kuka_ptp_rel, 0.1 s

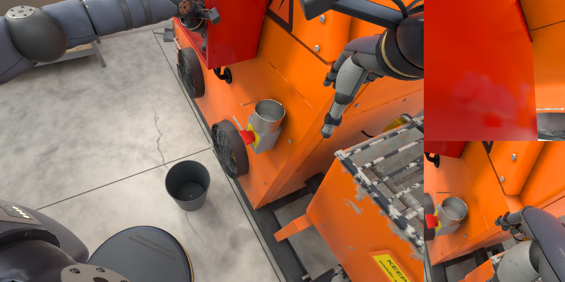R joints 11 104 12 116 96 -72 29, 446 -401 1171, 0 0 -100, 100 0 0, 96, tips 15 -12 123, 21 106 124, 4 106 125, -13 107 122, -28 104 102. L joints 90 -11 -96 24 -90 49 -159, 744 -97 996, -2 -14 -99, -94 33 -3, 0, tips 18 -35 105, 20 -54 107, 6 -43 69, -10 -40 61, -21 -39 55. Torso joints 693. Camera 155 -305 1406, 53 19 -83, 37 -93 2

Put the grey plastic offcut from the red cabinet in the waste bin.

L: PTP_REL {A1 0.01, A2 0.04, A3 -0.02, A4 0.08, A5 -0.02, A6 0.00, A7 0.06}
